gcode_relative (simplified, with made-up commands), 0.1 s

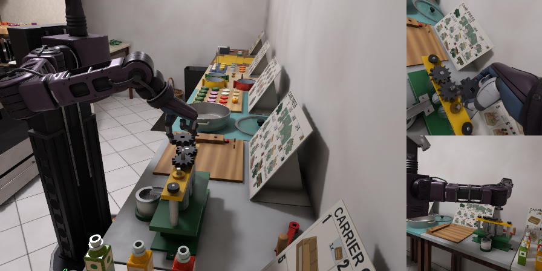R 572 -230 1098, 0 1 -100, 74 67 1, 27, tips 13 12 105, 13 64 105, 6 38 53, -9 36 47, -18 35 43. Base. Camera 863 -798 1408, -35 83 -43, 92 39 2

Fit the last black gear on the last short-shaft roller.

G91 G1 X0.3 Y-6.7 Z-15.6 A0.1 B-0.4 C1.0 S11.9
